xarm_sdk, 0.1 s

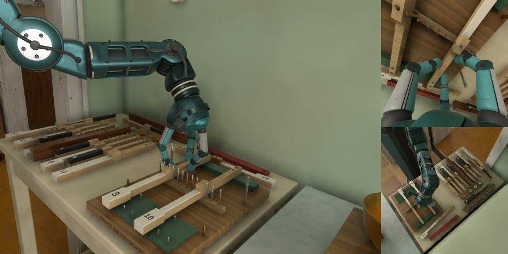R 291 -488 54, 0 1 -100, 61 79 0, 37, tips 0 -16 153, 28 16 153, -27 15 152. Base. Camera -321 -524 358, 94 5 -33, 7 -100 6
arm.set_servo_cartesian([290.5, -488.0, 54.1, 179.7, -0.5, 142.1])
arm.set_gripper_position(211)
arm.move_thumb(0.0, -16.4, 152.7)
arm.move_index(28.2, 16.3, 152.6)
arm.move_middle(-26.8, 15.4, 152.4)
base.move(0.0, 0.0, 0.0)

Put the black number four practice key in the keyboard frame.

arm.set_servo_cartesian([290.5, -488.1, 60.0, 179.7, -0.5, 142.1])
arm.set_gripper_position(212)
arm.move_thumb(0.0, -16.7, 152.5)
arm.move_index(29.0, 16.4, 153.1)
arm.move_middle(-26.6, 16.0, 152.3)
base.move(-0.3, 0.0, 0.0)
